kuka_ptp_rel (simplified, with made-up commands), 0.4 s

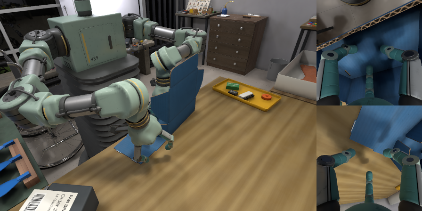R joints 78 30 -71 75 -123 109 89, 580 -133 47, -6 32 -95, -16 93 33, 69, tips 0 -43 147, 37 21 146, -37 21 147. L joints 83 20 -87 103 -133 111 153, 463 40 17, 0 0 -100, -29 96 0, 58, tips 0 36 146, 31 -19 145, -34 -19 146. Torso joints 265. Base. Camera 904 -401 485, -61 56 -56, 70 71 -5

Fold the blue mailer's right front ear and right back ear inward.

R: PTP_REL {A1 -2.66, A2 2.43, A3 0.90, A4 6.08, A5 -1.15, A6 -1.17, A7 5.72}
R: GRIP(69.6)
L: PTP_REL {A1 -0.08, A2 0.01, A3 -0.02, A4 -0.02, A5 -0.04, A6 -0.07, A7 0.00}
L: GRIP(61.7)
